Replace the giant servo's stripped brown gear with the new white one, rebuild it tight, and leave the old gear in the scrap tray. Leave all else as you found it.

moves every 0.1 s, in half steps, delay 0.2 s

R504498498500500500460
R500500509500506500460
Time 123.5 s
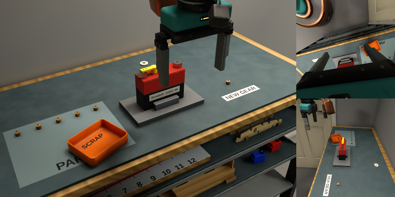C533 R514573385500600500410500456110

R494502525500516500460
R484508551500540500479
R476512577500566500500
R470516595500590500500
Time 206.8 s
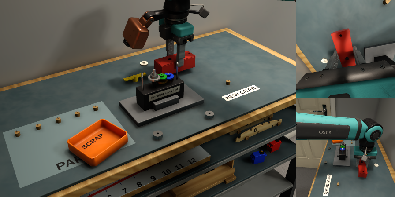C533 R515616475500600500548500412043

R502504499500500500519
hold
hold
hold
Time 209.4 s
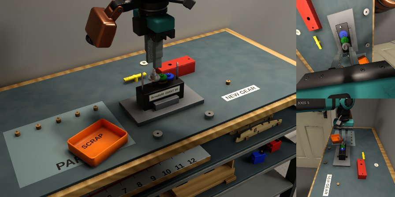C533 R498592432500600500547500412022

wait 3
R502512499
R502524499
R502534499
R502534499
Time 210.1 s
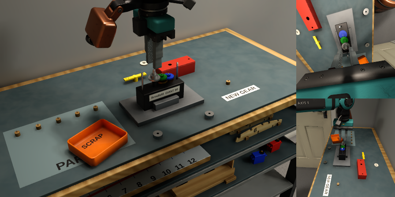C533 R498593432500600500547500412022

R504524498
R504514498
hold
hold
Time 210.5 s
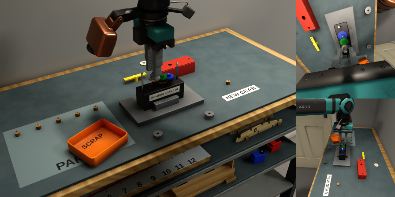C533 R498598432500600500547500412022

hold
R502498499501498502478
hold
hold
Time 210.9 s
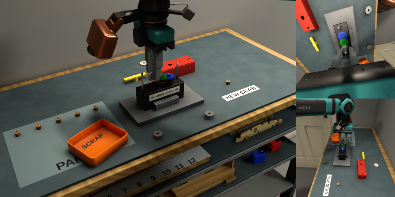C533 R498599432500600500547500412021

R504496498500500500500
hold
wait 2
R504480498
R507466492
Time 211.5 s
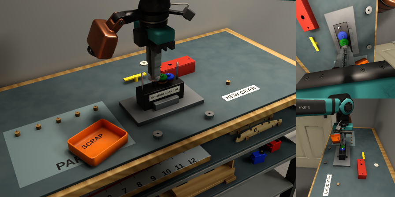C533 R498599432500600500547500412008

R521458464
R539462432
R556482400
R563510386
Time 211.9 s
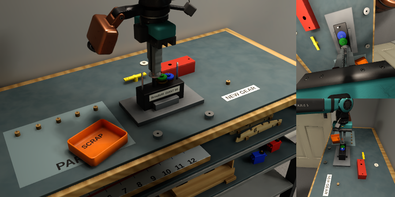C533 R500594428500600500547500412008

R554556401498500501500
R542596424
R526620455
R514626478
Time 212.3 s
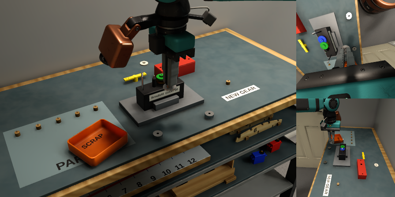C533 R508599413500600500548501412008

R507606490
R505580496
R504550498
R504528498
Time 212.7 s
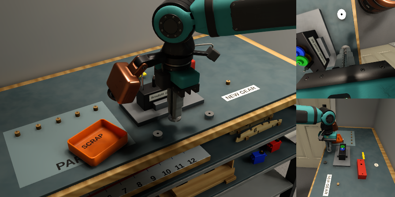C533 R509617410500600500547500412008

hold
R502504499500500500514
hold
hold
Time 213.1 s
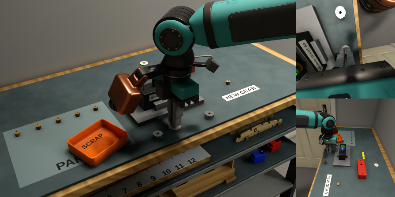C533 R509621410500600500547500412009

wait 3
R504482498
R504466498
R503442501
R502422504
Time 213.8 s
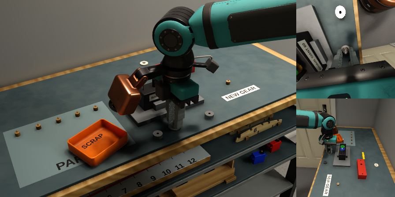C533 R509620410500600500547500412022

R497402519
R492392536
R485400564
R478420587
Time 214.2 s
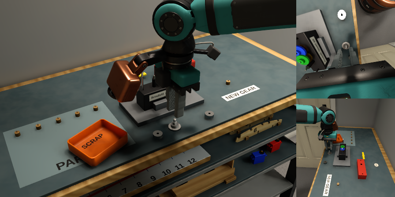C533 R509609411500600500547500412022

R475448601
R475470601
R481486583
R486492561
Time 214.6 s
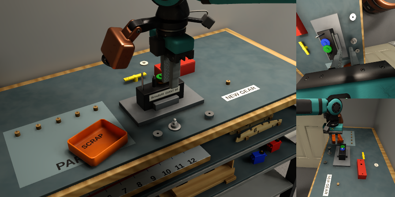C533 R506597424500600499548500412022

R493496538
R496496521
hold
hold
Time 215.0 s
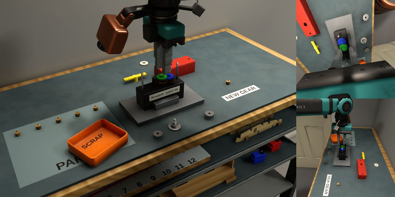C533 R503596434500600499547500412022

hold
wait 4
R502508499
R503518501
R503524501
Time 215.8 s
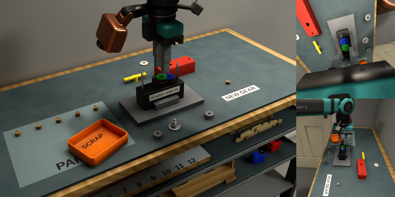C533 R503597434500600500547500412022

R504524498
R504518498
hold
R502504499
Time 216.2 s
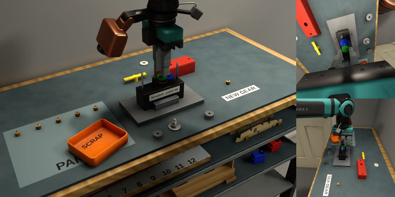C533 R503600435500600500547500412022

hold
R502498499500500500478
hold
hold
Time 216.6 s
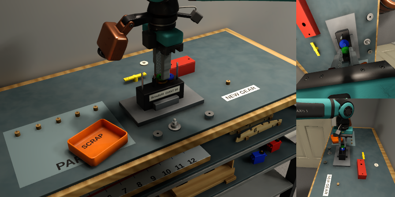C533 R503602435500600500547500412022

hold
hold
hold
hold
hold
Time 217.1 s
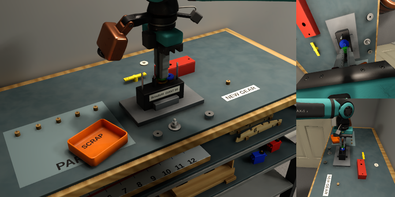C533 R503601434500600500547500412009

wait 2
R504482498
R500466504
R486454528
R470456560
R451476595
R443504611
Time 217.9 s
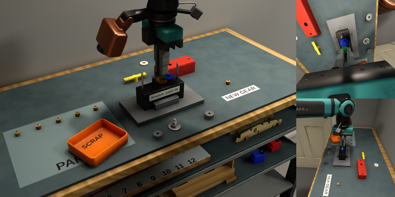C533 R502597436500600500548500412009

R447550601
R459590580
R476618548
R489624525503500501500
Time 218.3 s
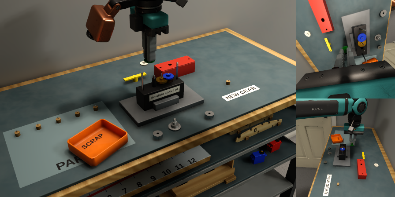C533 R493599452500600499547499412009

R498606510
R502582504
R502552499
R502530499
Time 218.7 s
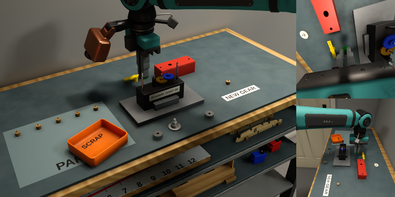C533 R491617456500600500547500412009

hold
R502504499500500500512
hold
R504498498
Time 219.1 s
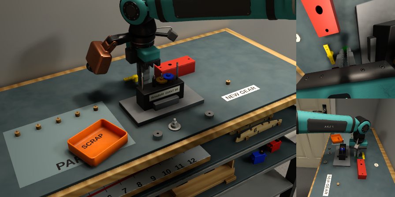C533 R491622456500600500547500412010

hold
hold
hold
R502482499
R502464499
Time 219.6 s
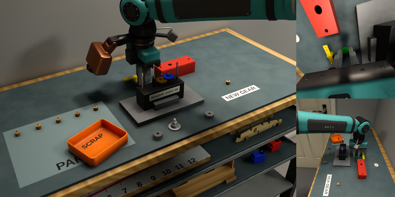C533 R491623456500600500547500412021

R504434498
R505408496
R515390484
R526384471
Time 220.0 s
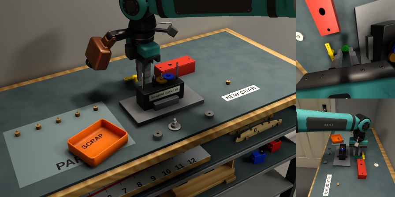C533 R491616456500600500547500412021

R547396448
R564416427
R572446417
R570470418
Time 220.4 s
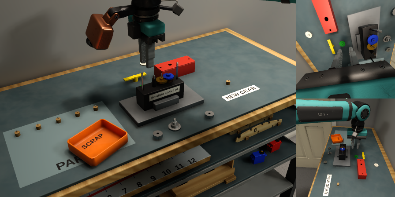C533 R496600450500600500547500412021

R557486432
R544494452
R528496470
R516496482
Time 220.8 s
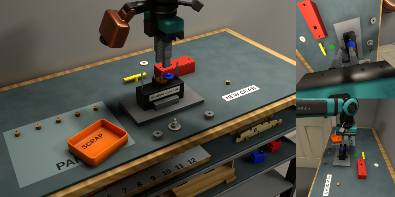C533 R505597439500600501547500412021

R508498490
hold
hold
hold
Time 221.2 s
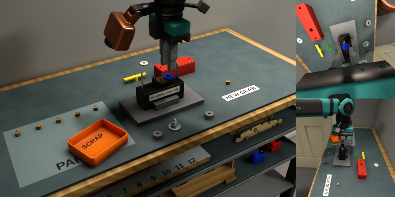C533 R507597437500600500547500412021

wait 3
R504510498
R504522498
R504532498
R502530499
R502524499
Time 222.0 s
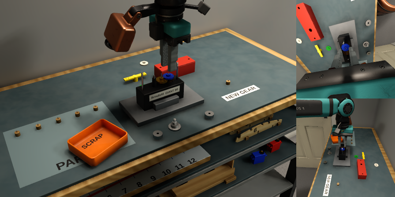C533 R507598437500600500547500412021

hold
hold
hold
R504498498500500500478
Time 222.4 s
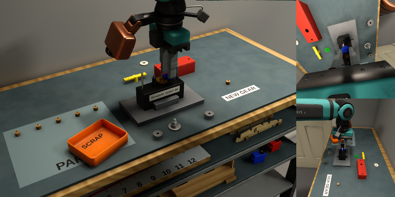C533 R507602437500600500547500412021

hold
hold
hold
hold
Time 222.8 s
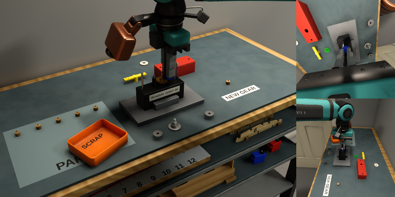C533 R507603437500600500547500412009

hold
R502482499
R505466496
R518456472
R535456440
R556472405498500501500
R563498388
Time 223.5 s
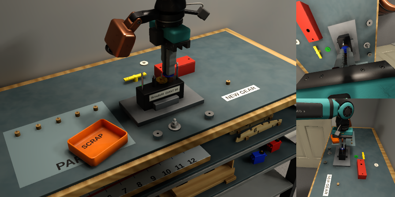C533 R508599436500600501547501412009

R557546397
R546586418
R529614447
R515622471
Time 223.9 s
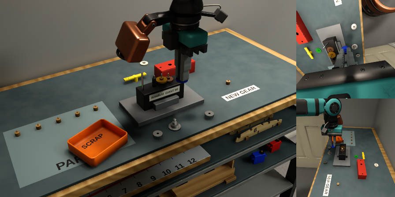C533 R516600420500600500547500412009

R508606488
R505580496
R504550498
R504528498
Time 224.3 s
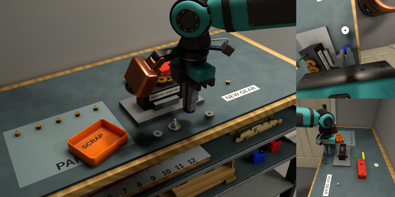C533 R518617415500600500547500412009

hold
R502504499500500500513
hold
hold
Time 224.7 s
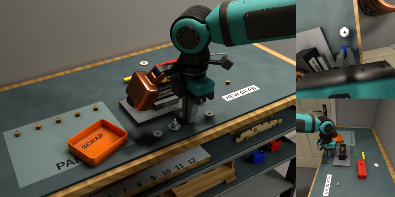C533 R519622415500600500547500412009

hold
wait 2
R504482498
R504464498
R503434501
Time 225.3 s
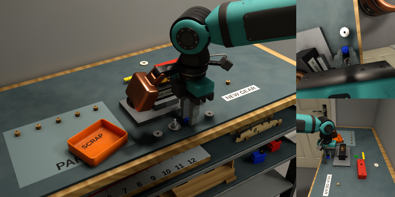C533 R519622415500600500547500412022

R501410502
R491390515
R479384527
R460396551
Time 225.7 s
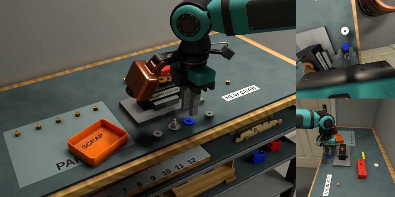C533 R518611416500600500547500412022

R444418571
R434448582
R435470580
R446486566
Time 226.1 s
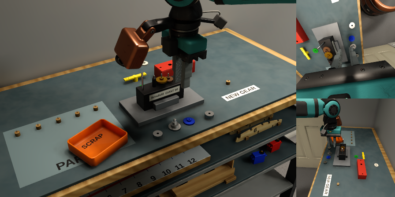C533 R511598425500600499547500412022

R462494548
R478496530
R490496516
hold
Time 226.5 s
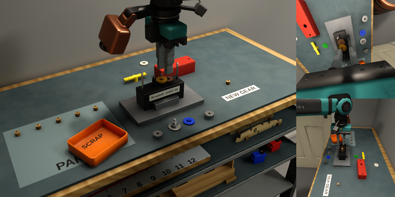C533 R504596433500600499547499412022

R499498503
hold
hold
hold
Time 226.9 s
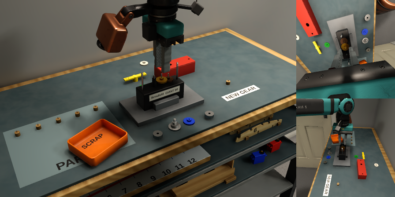C533 R503596434500600500547500412022

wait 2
R502512499
R502526499
R502538499
R504538498
R504528498
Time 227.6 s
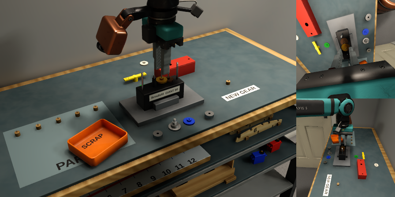C533 R503600434500600500547500412022

R504516498
hold
R502502499
hold
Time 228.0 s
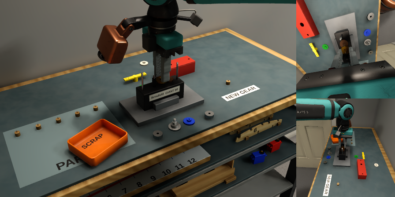C533 R503604434500600500547500412022

R503498501501500502478
hold
hold
hold
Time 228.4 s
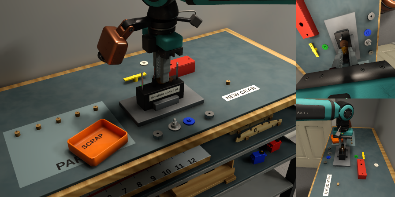C533 R503604434500600500547500412008

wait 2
R502480499
R502462499
R501440506
R500430520
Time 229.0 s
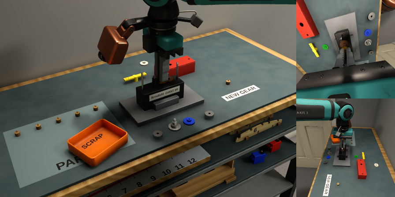C533 R503603435499600500547500412008

R493434558
R489450597
R484482624
R482522631
